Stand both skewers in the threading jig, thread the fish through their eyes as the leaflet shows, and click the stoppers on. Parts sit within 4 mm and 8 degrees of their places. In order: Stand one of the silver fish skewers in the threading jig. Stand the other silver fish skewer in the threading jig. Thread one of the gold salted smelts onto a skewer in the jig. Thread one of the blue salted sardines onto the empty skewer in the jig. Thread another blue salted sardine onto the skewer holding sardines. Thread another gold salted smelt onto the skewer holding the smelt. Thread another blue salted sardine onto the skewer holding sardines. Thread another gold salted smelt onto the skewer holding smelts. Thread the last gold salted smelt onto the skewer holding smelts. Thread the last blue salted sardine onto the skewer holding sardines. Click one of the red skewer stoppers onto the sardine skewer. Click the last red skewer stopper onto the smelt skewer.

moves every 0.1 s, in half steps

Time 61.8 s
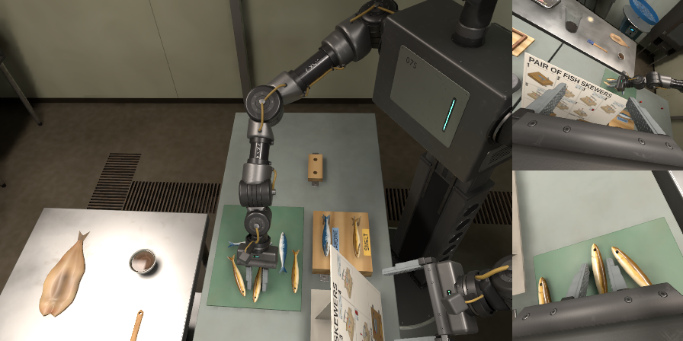C550 R475788377491584446401500517032e489694466 L543689323425564515498475597110e652661298

R499500502500502500495
hold
hold
hold
R500500500500500500495
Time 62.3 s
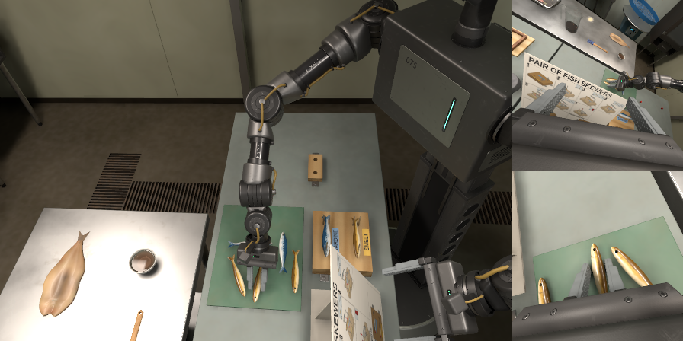C550 R475788378491584446402500518027e489694466 L543689323425564515498475597110e652661298

hold
R500500500500500500495
hold
hold
R500500500500500500495
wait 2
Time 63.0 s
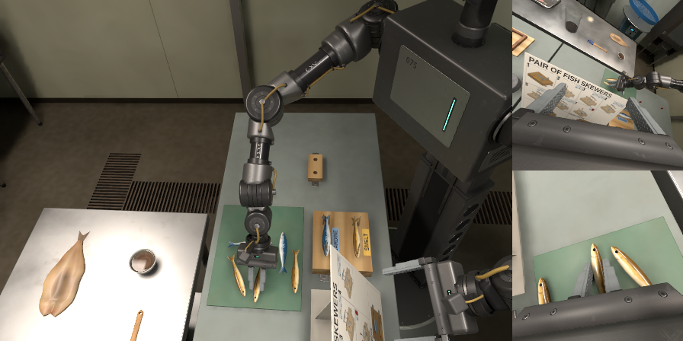C550 R475788377491584446402500518020e489694466 L543689323425564515498475597110e652661298

R500478500e491478499
R502454501
R507422504
R518406509500498500500
R539398518
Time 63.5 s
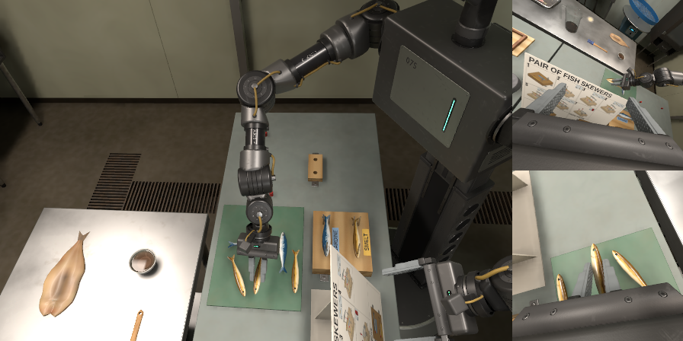C550 R476775378490584446402500518020e484684469 L543689322425564515498475597110e652661298

R561410527
R583434537500498500500
R596460543502496501500
R606482547e492484512
R607494548501496498500e497494505
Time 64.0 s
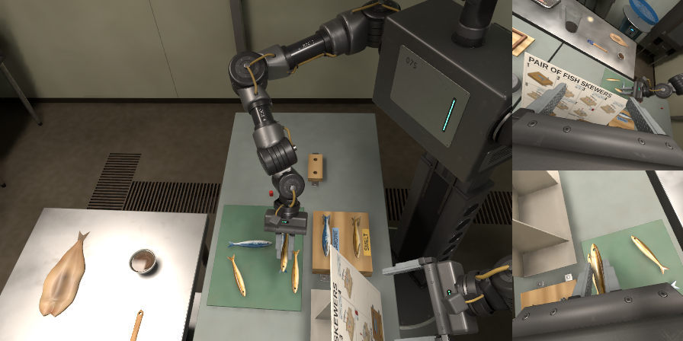C550 R496761387491584446401499516020e479674476 L543689323425564515498475597110e652661298

R609502549501496498500
R609502549
R609500549500496500500
R607500548
R606500547500496500500e520510454
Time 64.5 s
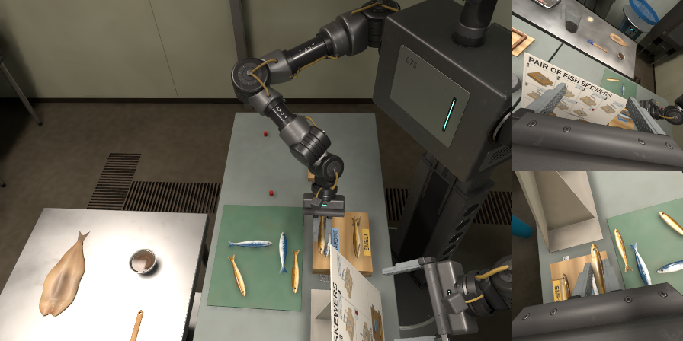C550 R522761399492584446401499513020e481677473 L543689323425564515498475597110e652660298

R607502548e528506435
R604500548
R601502546501498498500
R580504535
R555506526502498501500
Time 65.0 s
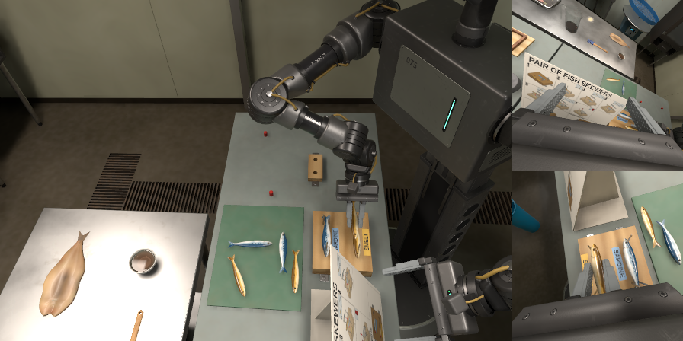C550 R548761410494584446401500511020e491678454 L543689323425564515498475597110e652660298

R527504513
hold
hold
hold
hold
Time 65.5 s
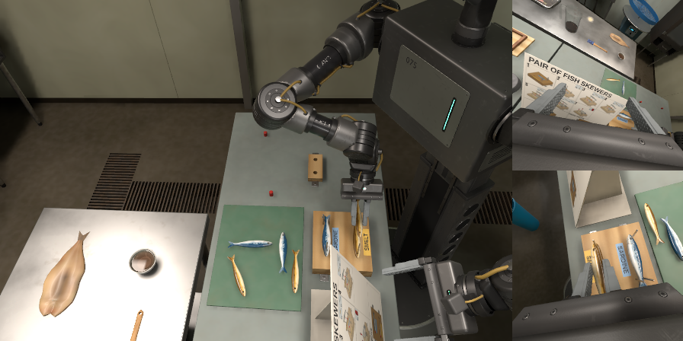C550 R550762411494584446401499511020e495677447 L543689323425564515498475597110e652660298

hold
hold
hold
hold
R499502487
R499504476
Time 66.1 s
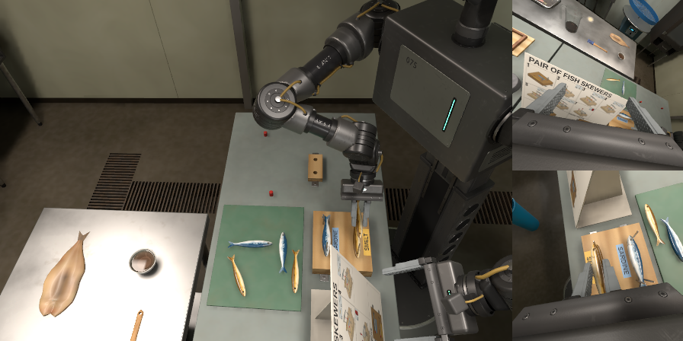C550 R550762409494584446401499510020e495677448 L543689323425564515498475597110e652660298

R499504468
R498504470498500499500
R497506482
R497508493
R500512500
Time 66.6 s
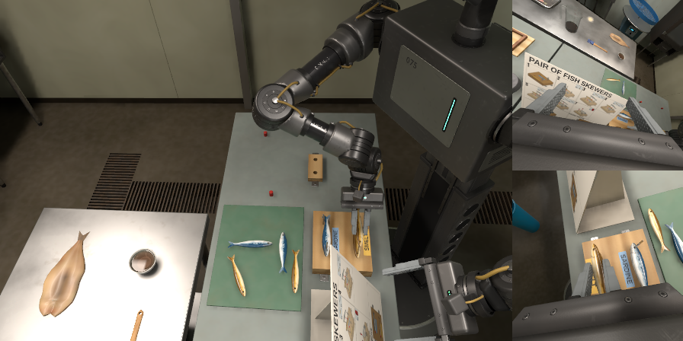C550 R550764405494584446401500511020e494680450 L543689323425564515498475597110e652660298

R500516500
R502522501
R500528500
R499536502
R499540502e494538527
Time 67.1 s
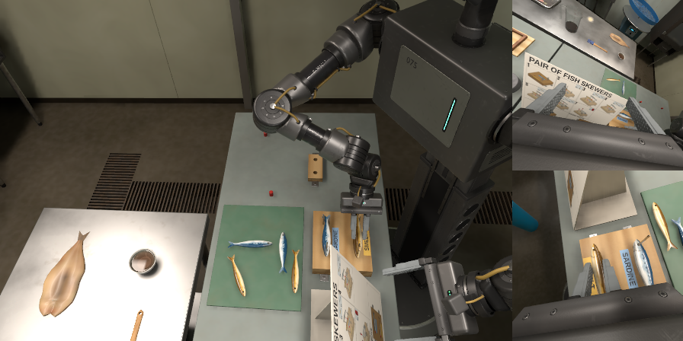C550 R550771404494584446401500511020e493687454 L543689322425564515498475597110e652660298

R499540502
R502536501
R502528501
R502518501
hold
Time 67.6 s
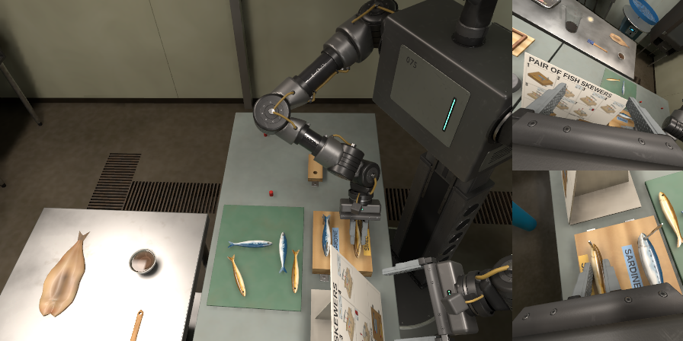C550 R550778405494584446401500511020e493695459 L543689323425564515498475597110e653660298

hold
hold
R500500500500500500514
hold
hold
hold
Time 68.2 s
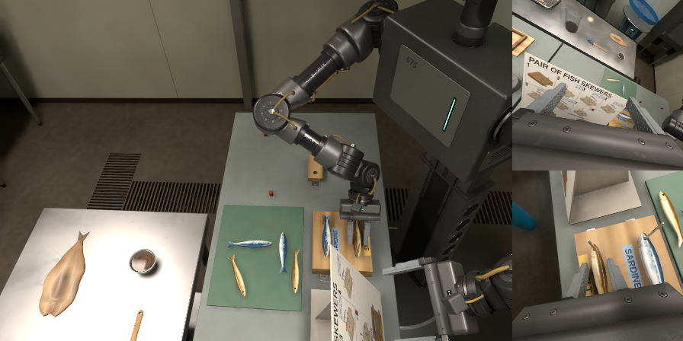C550 R550778405494584446401500511034e493695459 L543689323425564515498475597110e653660298

R499496502
R497480501
R490462501503494499511
R467458503506476499500
R436468507510458499500
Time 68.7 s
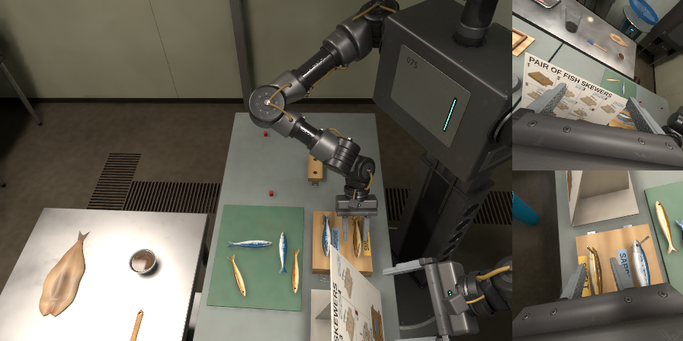C550 R546772405499585448400500501045e490689460 L543689322425564515498475597110e653660298

R410486511512442500500
R397500512512434500500
R394508513511432502500
R394510513511430505500
R395512511512430508500
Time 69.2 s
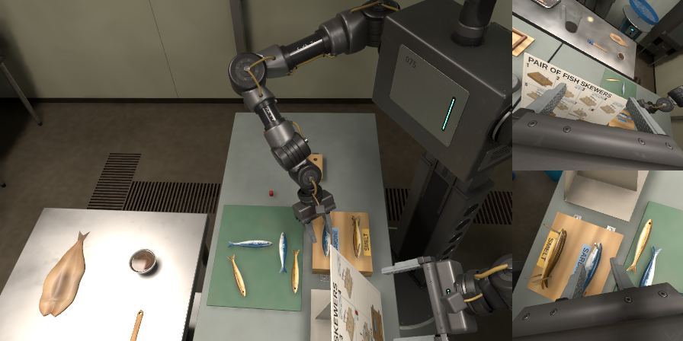C550 R522772408522590463414500448045e479675477 L543689323425564514498475597110e653660298

R391514513512430508500
R391512513511432509500e505474477
R390512515510432511500e511488469
R392514516507432512500e514500457
R392514516507432512500
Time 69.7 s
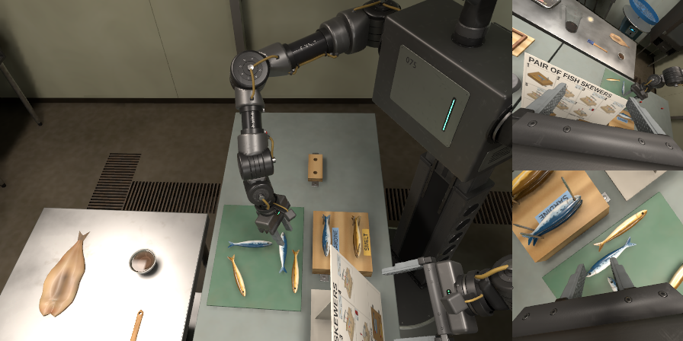C550 R495776412530595486457500410045e480669472 L543689323425564514498475597110e652660298

R396514514504434512500
R405510510504440512500
R424508508502454511500
R447504504500468507500
R473502504500484504500
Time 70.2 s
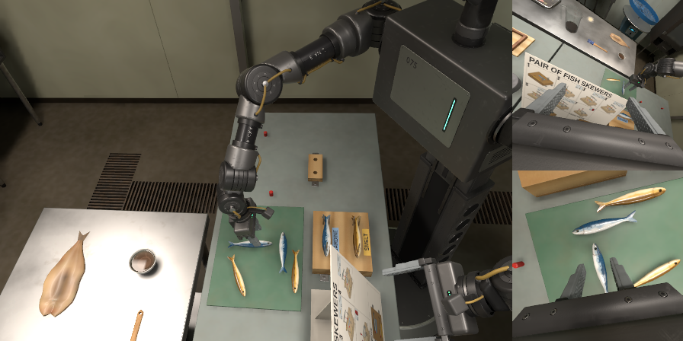C550 R476777414525597499496500400045e486669459 L543689322425564515498475597110e652660298

hold
R500500500
hold
hold
hold
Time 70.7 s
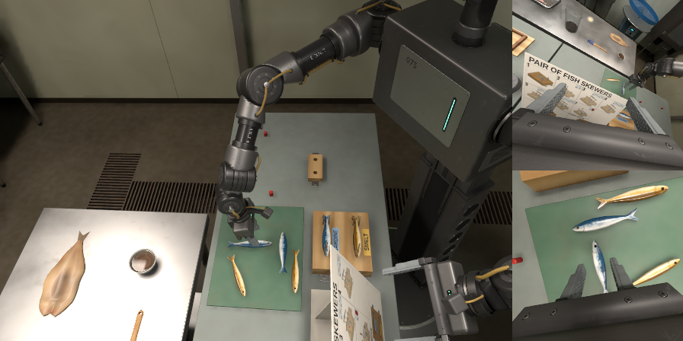C550 R476778414525597499497500400045e487669458 L543689322425564515498475597110e652660298

hold
hold
R500524500
R500546500499500502500
R502556501
R497548501
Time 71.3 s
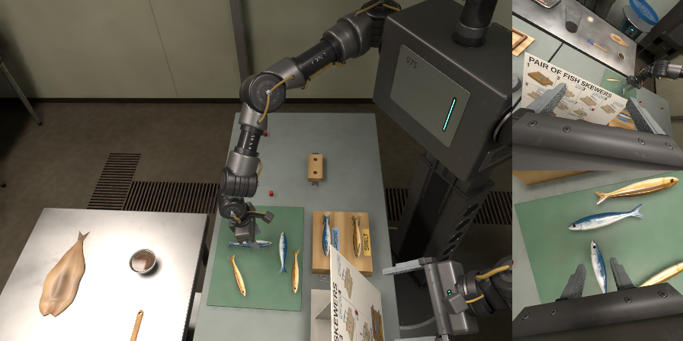C550 R476784414524597499497500400045e488675457 L543689323425564515498475597110e653660298

R500532500
R500516500
R500504500
hold
hold
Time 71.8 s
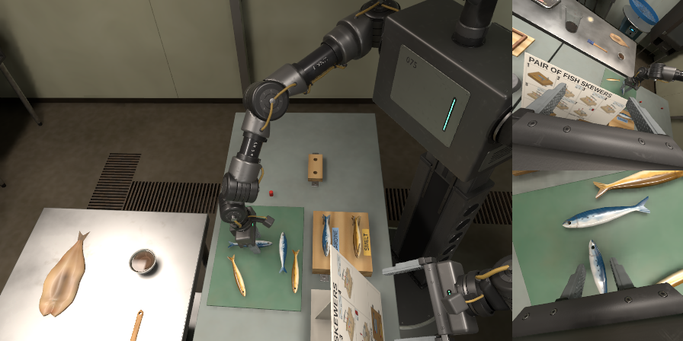C550 R476789414524597499497500400045e490679456 L543689323425564515498475597110e652660298

R500500500500500500495
hold
hold
R499500502500500500495
hold
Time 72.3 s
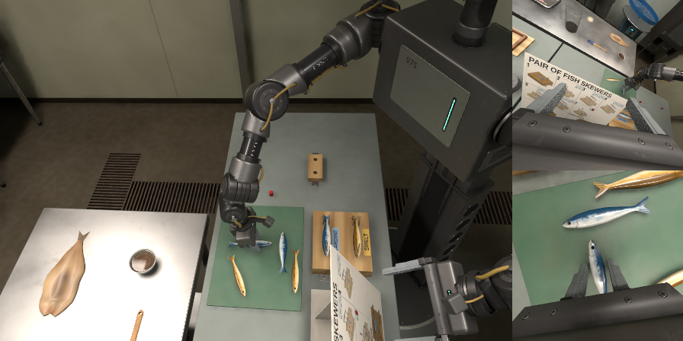C550 R476789414524597499497500400035e490679456 L543689323425564515498475597110e653660298

R499500502500500500495
hold
R500500500500500500495
hold
R500500500500500500495
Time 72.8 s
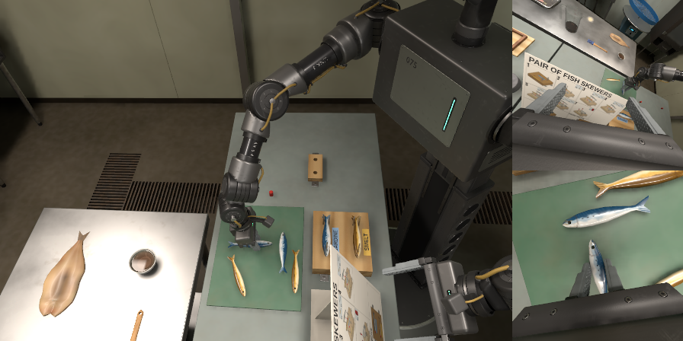C550 R475789414524597499497500400025e490679456 L543689323425564515498475597110e653660298

hold
hold
hold
R502500501500500500495
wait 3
R504484500500504500500
R512470500500512500500
